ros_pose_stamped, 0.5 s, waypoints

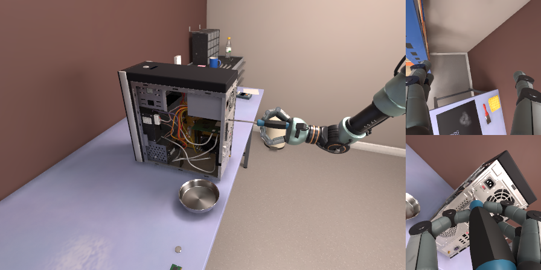R 279 -681 285, 100 1 3, -2 -63 77, 10, tips 0 -11 128, 12 21 130, -12 11 127. L 461 638 677, 48 49 -73, 88 -20 43, 126, tips 0 75 145, 12 -74 147, -12 -74 147. Camera 250 -22 631, 29 -80 -52, -94 -34 1
right_pose: {position: {x: 0.2789, y: -0.6813, z: 0.2853}, orientation: {x: 0.626, y: 0.302, z: 0.652, w: 0.303}}
right_gripper: {position: 0.0099}
right_thumb: {thumb_x: 0.0000, thumb_y: -0.0108, thumb_z: 0.1278}
right_index: {index_x: 0.0115, index_y: 0.0214, index_z: 0.1300}
right_middle: {middle_x: -0.0115, middle_y: 0.0110, middle_z: 0.1267}
left_pose: {position: {x: 0.4614, y: 0.6381, z: 0.6770}, orientation: {x: -0.685, y: -0.630, z: -0.365, w: 0.020}}
left_gripper: {position: 0.1261}
left_thumb: {thumb_x: 0.0000, thumb_y: 0.0751, thumb_z: 0.1454}
left_index: {index_x: 0.0115, index_y: -0.0741, index_z: 0.1465}
left_middle: {middle_x: -0.0115, middle_y: -0.0741, middle_z: 0.1465}

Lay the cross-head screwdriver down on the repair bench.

right_pose: {position: {x: 0.2786, y: -0.6816, z: 0.2838}, orientation: {x: 0.695, y: -0.078, z: 0.709, w: -0.090}}
right_gripper: {position: 0.0000}
right_thumb: {thumb_x: 0.0000, thumb_y: -0.0021, thumb_z: 0.1215}
right_index: {index_x: 0.0115, index_y: 0.0104, index_z: 0.1248}
right_middle: {middle_x: -0.0115, middle_y: 0.0076, middle_z: 0.1249}
left_pose: {position: {x: 0.4618, y: 0.6380, z: 0.6769}, orientation: {x: -0.685, y: -0.630, z: -0.366, w: 0.020}}
